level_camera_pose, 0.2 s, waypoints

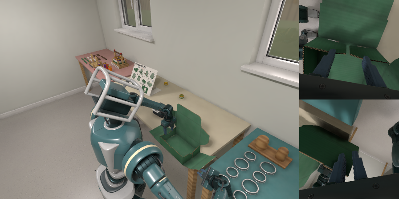R 231 958 620, -32 51 79, -51 61 -60, 15. L 72 943 970, 1 100 1, 82 -1 57, 56. Base. Camera 1829, -5 55 83, 100 8 0
R558739405468551579449561440015 L518736492501600501582499557056 B500500500

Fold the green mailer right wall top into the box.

R556735409459553574464565433026 L518738493500600500582500557057
